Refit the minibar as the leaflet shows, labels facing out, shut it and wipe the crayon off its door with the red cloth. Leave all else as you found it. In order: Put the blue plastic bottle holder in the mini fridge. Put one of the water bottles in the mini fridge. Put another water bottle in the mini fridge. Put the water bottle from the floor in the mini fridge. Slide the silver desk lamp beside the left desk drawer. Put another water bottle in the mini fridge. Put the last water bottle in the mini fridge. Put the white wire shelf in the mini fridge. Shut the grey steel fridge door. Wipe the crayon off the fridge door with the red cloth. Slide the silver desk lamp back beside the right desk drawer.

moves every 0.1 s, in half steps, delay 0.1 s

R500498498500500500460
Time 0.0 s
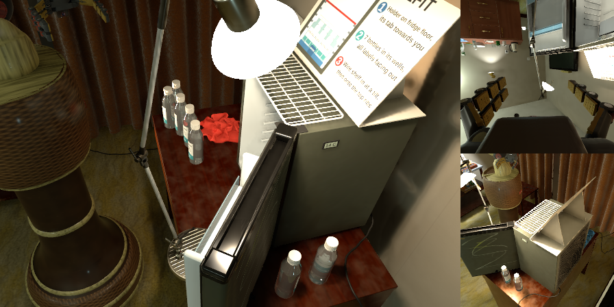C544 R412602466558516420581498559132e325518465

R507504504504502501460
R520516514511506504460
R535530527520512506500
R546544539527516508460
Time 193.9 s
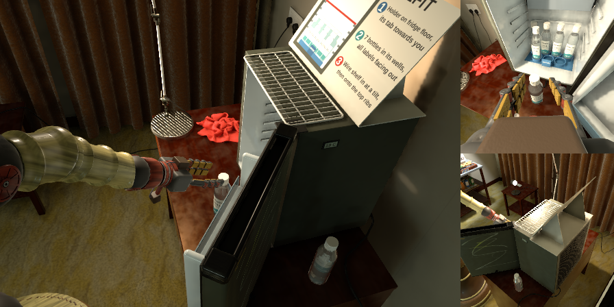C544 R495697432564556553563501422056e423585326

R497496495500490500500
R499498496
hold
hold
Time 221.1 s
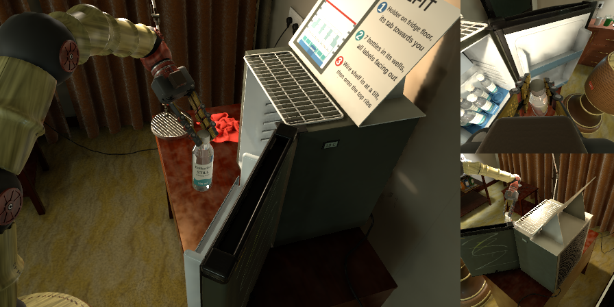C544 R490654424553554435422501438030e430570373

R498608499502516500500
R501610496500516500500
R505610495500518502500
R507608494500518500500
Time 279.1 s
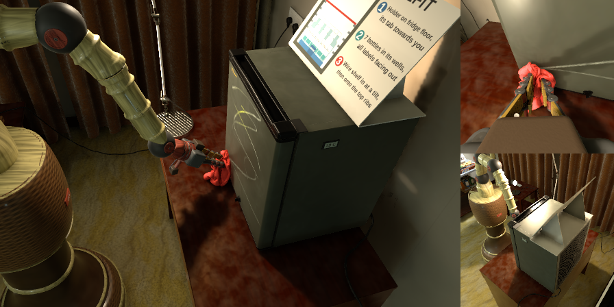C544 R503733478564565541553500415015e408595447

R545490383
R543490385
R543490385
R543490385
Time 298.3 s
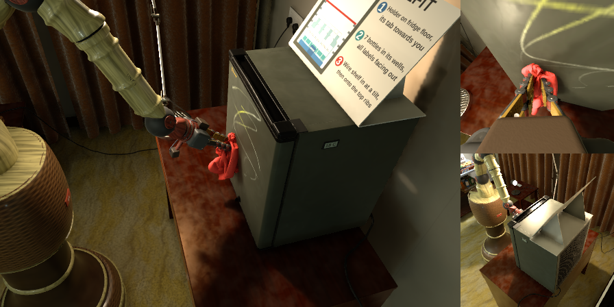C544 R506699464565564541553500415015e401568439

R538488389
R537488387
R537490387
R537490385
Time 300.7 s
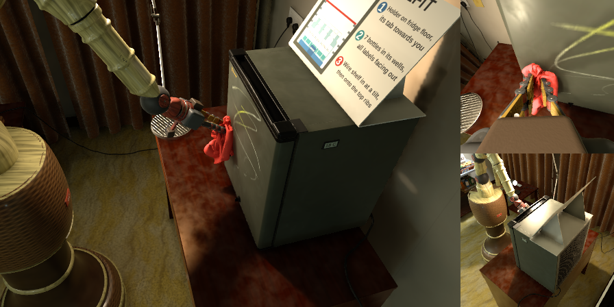C544 R501694483566565539552499414015e394564447

R534490391
R538490380
R537488385
R536488389
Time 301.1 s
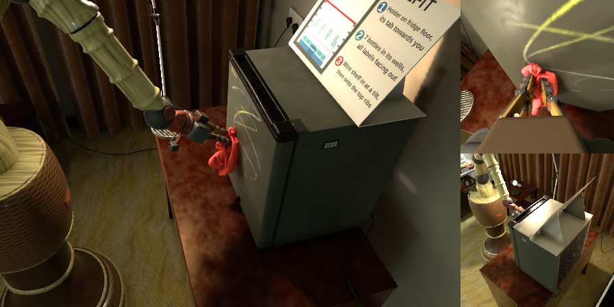C544 R507693461565565541553501415015e399564436

R537488387
R539488384
R539488384
R539490386
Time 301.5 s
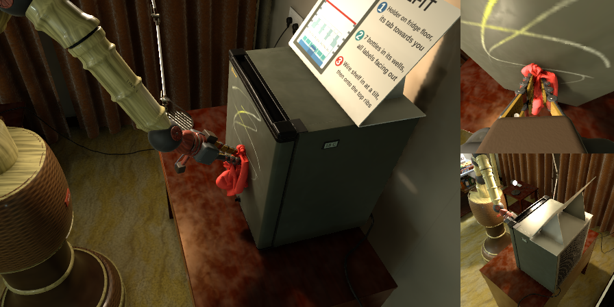C544 R513692438564565541553500415015e403566424

R537490387
R539488386
R539488386
R535488395
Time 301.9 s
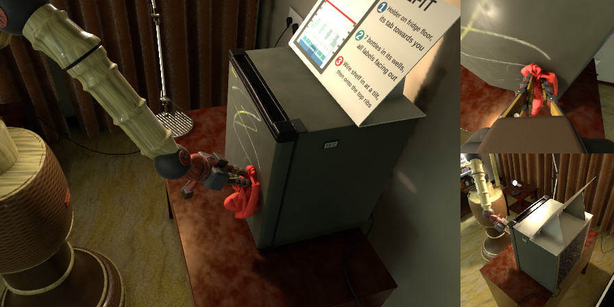C544 R519691418564565541553501415015e406569415

R525490432
R514492474
hold
hold
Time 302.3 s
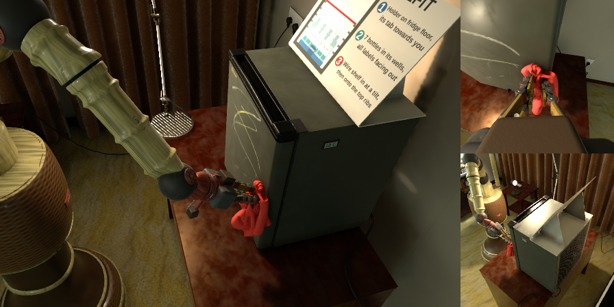C544 R522691406564565540553501415015e408572408

hold
R494492546
R480490591
R471490622
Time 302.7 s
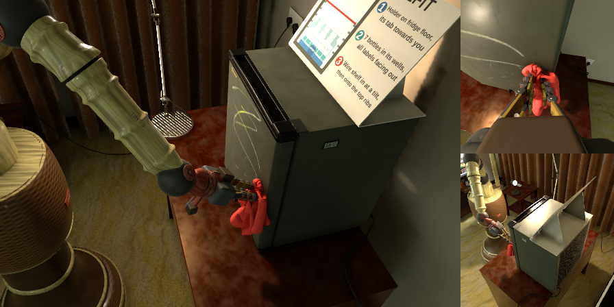C544 R521691411565565540552500415015e407571409

R471490624
R472492619
R471492615
R471490615
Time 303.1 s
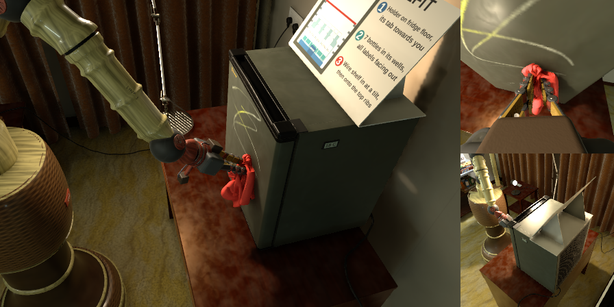C544 R514689437565565539552500414015e401564424

R472490617
R470490618
R470492618
R470492618
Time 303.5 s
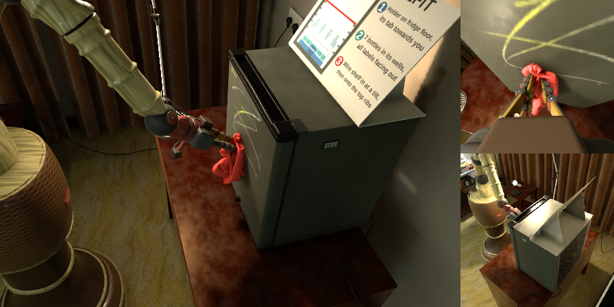C544 R507689460565565539552500415015e396561436

R470492618
R470490616
R474490600
R496490526
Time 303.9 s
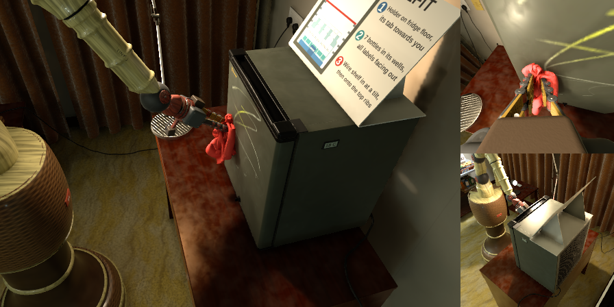C544 R501688482565565539552499414015e391560446

R519488442
R533490387
R539490376
R538490380
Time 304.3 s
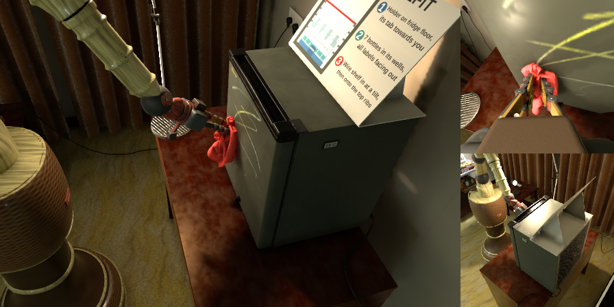C544 R506687466565565541553500415015e395560438

R537488385
R537488385
R536490383
R538490382
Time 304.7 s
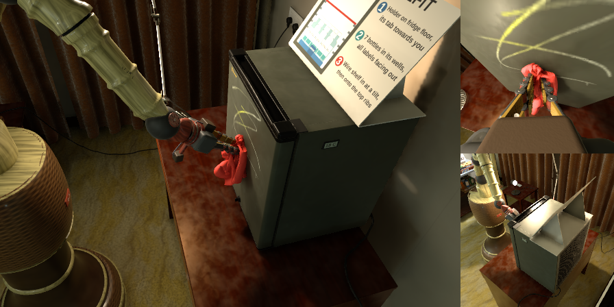C544 R512686443565565541553500415015e399561427

R538490382
R538488382
R538488382
R538490382
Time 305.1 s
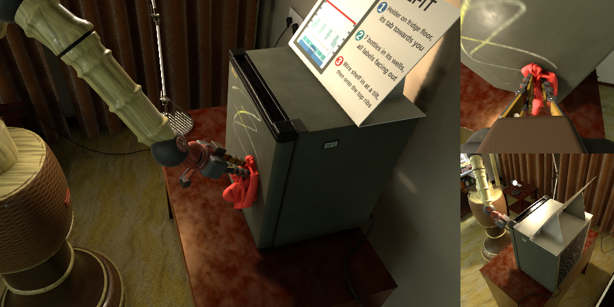C544 R518685419564565541553501415015e403565415

R534490400
R513490474
R489488560
R473488615
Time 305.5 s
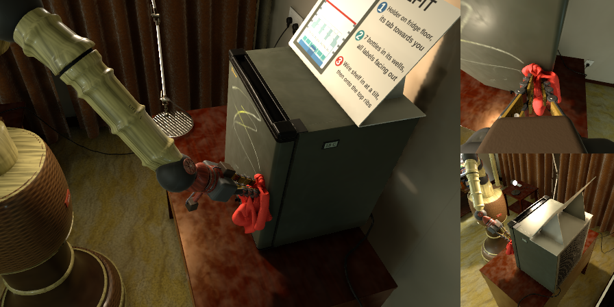C544 R521685408564565541553501415015e405568409

R468488627
R471492622
R472494617
R471492615
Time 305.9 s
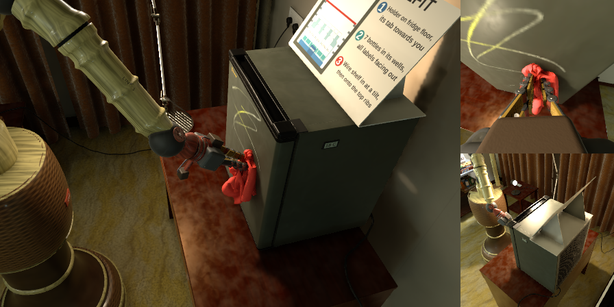C544 R514683435565565539552500414015e399561424

R470490618
R470490620
R471492622
R468492620
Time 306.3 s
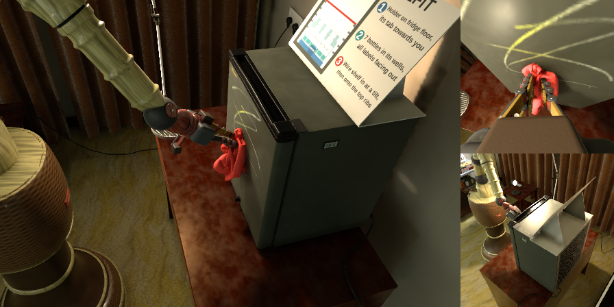C544 R508682458565565539552500414015e394558435

R470490618
R470490618
R475490602
R494490528
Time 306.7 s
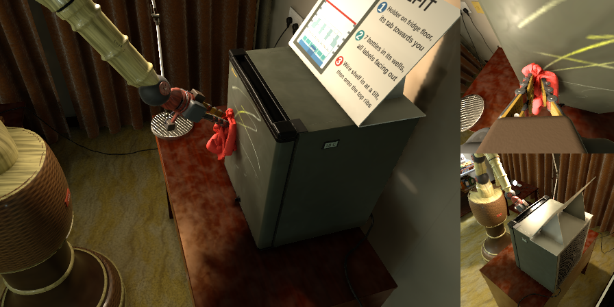C544 R502681481565565539552499414015e388556445

R520490444
R534490391
R537492378
R538490380
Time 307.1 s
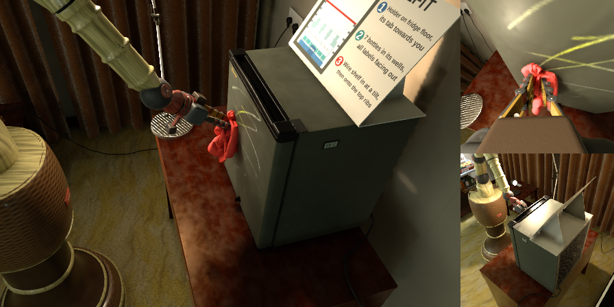C544 R506681465565565541553500415015e392556438

R537488385
R535488387
R537488387
R539490384
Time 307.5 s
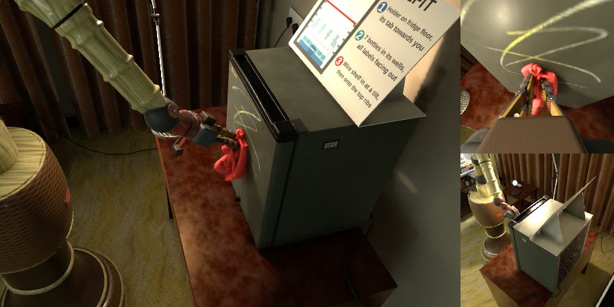C544 R512680443564565541553500415015e396558427

R538490382
R536490383
R539488384
R539488386
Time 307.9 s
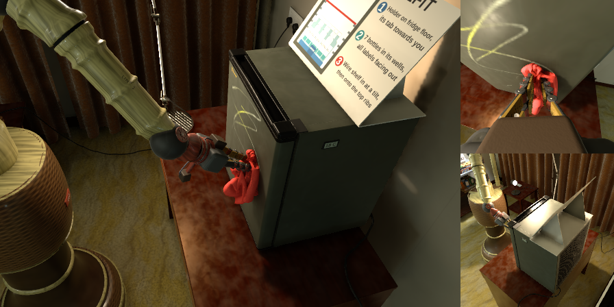C544 R518679419564565541553501415015e400562416

R535490393
R525490431
R514492472
hold
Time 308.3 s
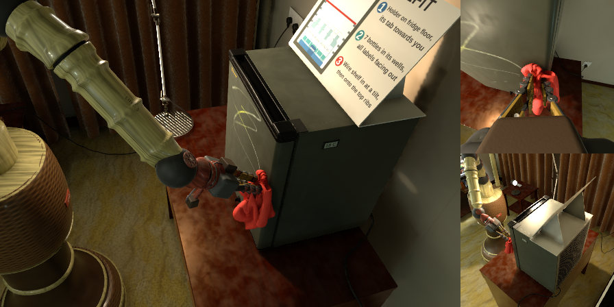C544 R522679404564565541553501415015e403566408

hold
hold
R493492543
R482490582
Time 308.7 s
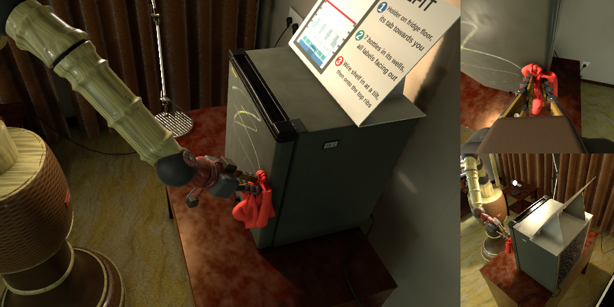C544 R522678404565565540552500415015e403566408

R473490611
R473490613
R474492611
R475494606
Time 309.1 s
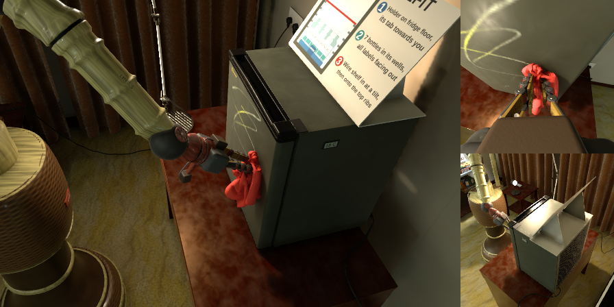C544 R516677427565565539552500414015e398559420

R474492607
R474492607
R474492609
R472492609
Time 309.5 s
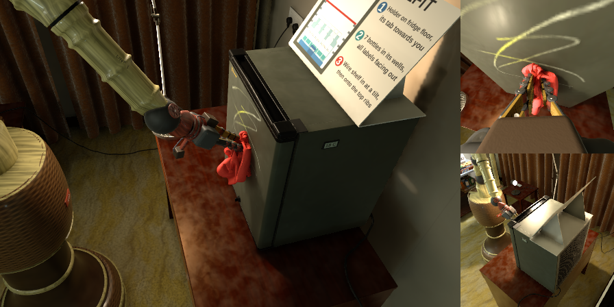C544 R511677448565565539552500414015e393556430

R474490609
R472492607
R474492607
R474492607
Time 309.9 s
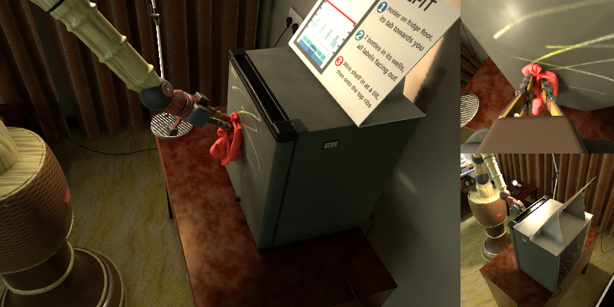C544 R505676469565565539552500415015e388554440

R474490607
R476492592
R496490526
R517490449
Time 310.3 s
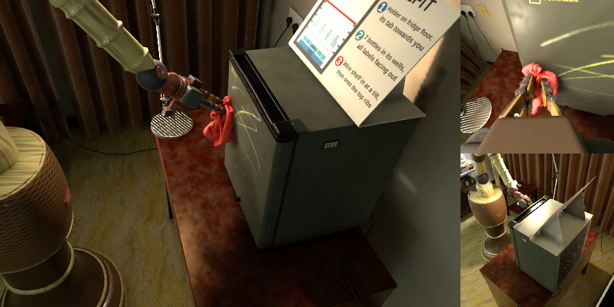C544 R501675485566565539552499414014e384553446

R530490401
R534492389
R533490394
R531490396
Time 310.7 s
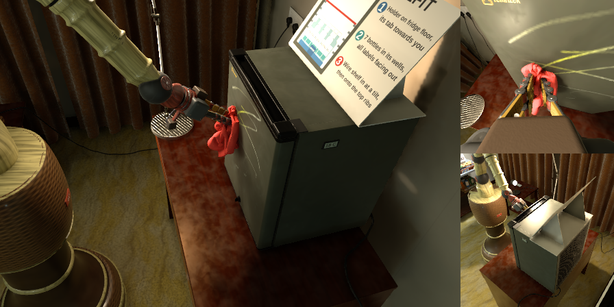C544 R506674465565565541553500415014e389553437

R531490396
R533490396
R533490396
R533490396
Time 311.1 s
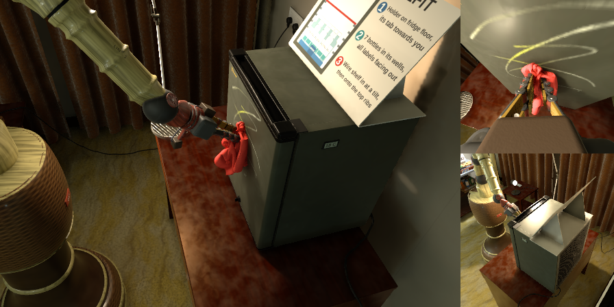C544 R511674447565565541553500415014e391554430

R533490396
R533490396
R533490396
R533490396
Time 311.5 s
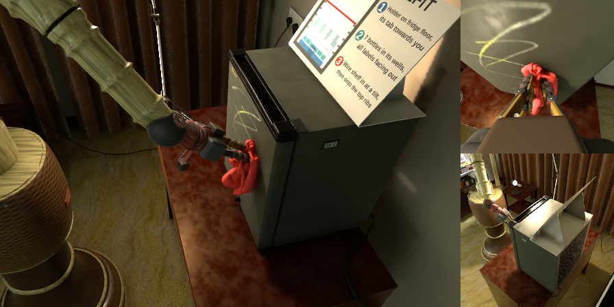C544 R516673425564565541553501415014e396557421

R533490396
R531490411
R511490479
R490490554
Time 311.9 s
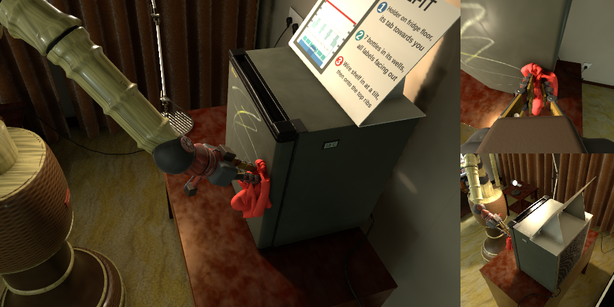C544 R522672407564565541553501415014e400562411

R475488604
R471490615
R473494611
R475494604
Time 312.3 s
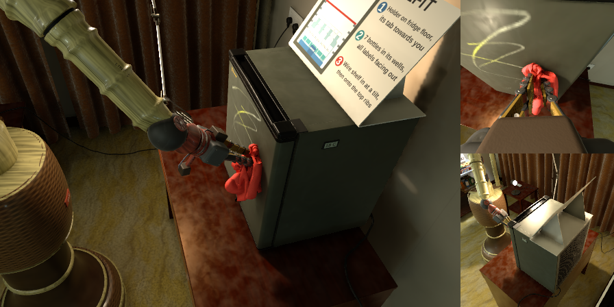C544 R516671427565565539552499414014e394556421

R475494604
R474492607
R472492609
R474490609
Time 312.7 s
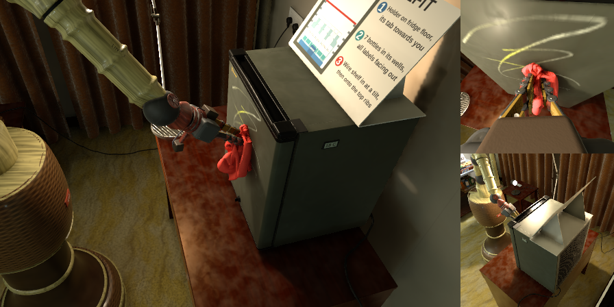C544 R511670448565565539552500414014e389553431

R474492609
R474492607
R474492607
R474492607
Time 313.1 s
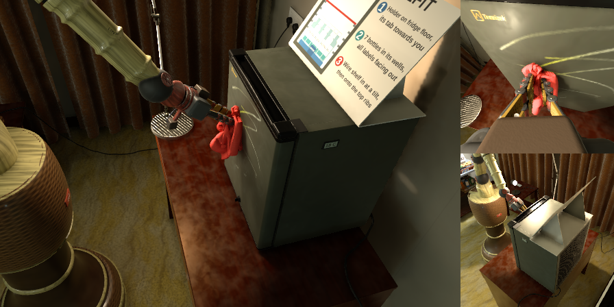C544 R506670466565565539552500415014e386551437

R474490607
R474492599
R484492565
R494494528
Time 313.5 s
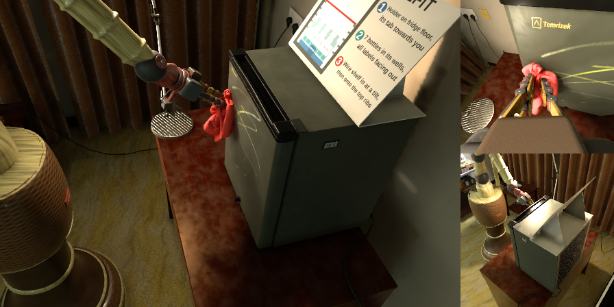C544 R500669487565565539552499414014e381550446

hold
hold
R504494493
R515492458
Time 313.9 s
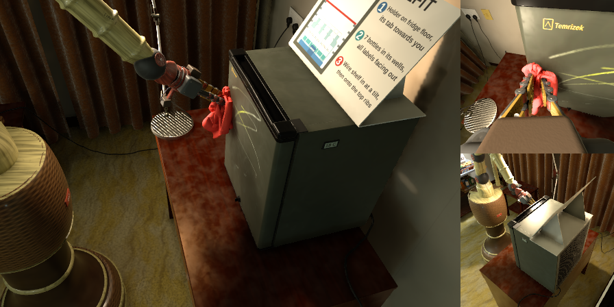C544 R500669488565565540552500415014e381550446

R526492418
R534490391
R535490385
R536490389
